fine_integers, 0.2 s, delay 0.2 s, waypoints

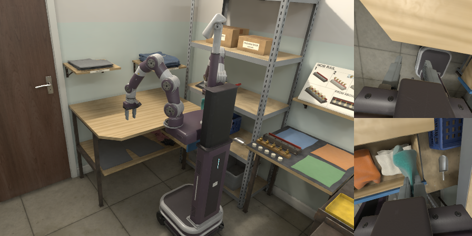R 284 -358 968, 6 -22 -97, 1 -97 22, 9. L 371 330 950, 6 0 -100, 0 -100 0, 45. Base. Camera -1088 1119 1744, 69 -58 -43, -62 -78 6
28435,-35847,96803,29164,226,866,927,37061,32983,95008,31392,61,871,4482,0,0,0

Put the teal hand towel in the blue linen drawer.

27428,-37996,95166,28925,155,433,521,37077,32952,95037,31388,62,861,4482,-32,55,8
